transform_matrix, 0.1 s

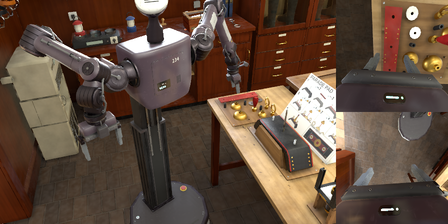R 283 -393 408, 0 0 -100, 0 100 0, 110. L -61 637 86, 8 16 -98, 91 -42 0, 70. Base. Camera 1049 -622 1061, -69 45 -57, 59 81 -7
right matrix: -1.000 -0.001 -0.001 0.283 -0.001 1.000 0.001 -0.393 0.001 0.001 -1.000 0.408; gripper: 0.110
left matrix: 0.415 0.906 0.076 -0.061 0.892 -0.422 0.161 0.637 0.178 0.001 -0.984 0.086; gripper: 0.070
base: 0.000 0.000 0.000

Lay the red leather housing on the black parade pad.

right matrix: -1.000 0.000 -0.001 0.283 0.000 1.000 0.001 -0.393 0.001 0.001 -1.000 0.408
left matrix: 0.400 0.914 0.073 -0.065 0.899 -0.406 0.162 0.638 0.177 0.001 -0.984 0.082
